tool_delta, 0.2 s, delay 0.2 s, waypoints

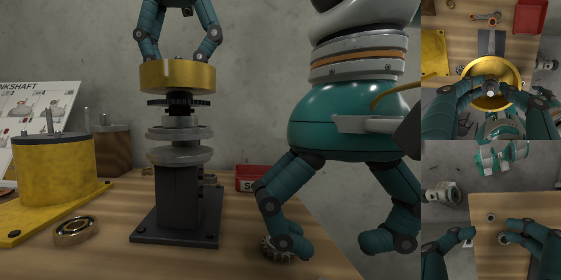R 111 123 153, -1 100 0, -100 -1 9, 44, tips 0 -32 129, 12 30 131, -12 30 130. L -43 -62 267, 0 100 1, 99 0 -13, 22, tips 0 21 144, 12 -18 146, -12 -18 146. Base. Head -5 8. Camera 170, 0 14 99, 100 0 0

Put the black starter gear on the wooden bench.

R500501500500500500501i500500500m500500500 L500500470500499499485t500464480i500530486m500530486 B500500500 E503499
